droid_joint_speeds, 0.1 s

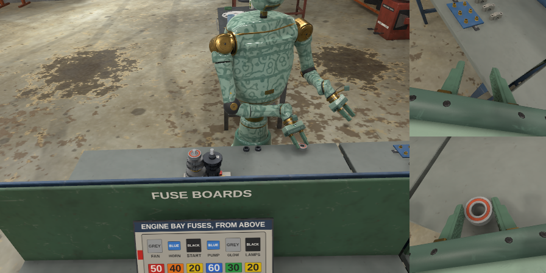R joints 28 6 -79 84 -5 -83 -71, 430 38 36, 81 7 -58, 6 -100 -2, 47. L joints -8 25 -14 121 1 -80 -101, 430 333 127, 74 36 -57, 45 -89 2, 45. Torso joints 454. Base. Camera 1369 -845 1018, -75 27 -60, 38 92 -5

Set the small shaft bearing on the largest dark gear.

[-0.11, 0.28, 0.36, 0.82, 0.30, -0.57, -0.20, 0.66, 0.00, 0.00, 0.00, 0.00, 0.00, 0.00, 0.00, 0.59, 0.000, 0.000, 0.000, 0.00]
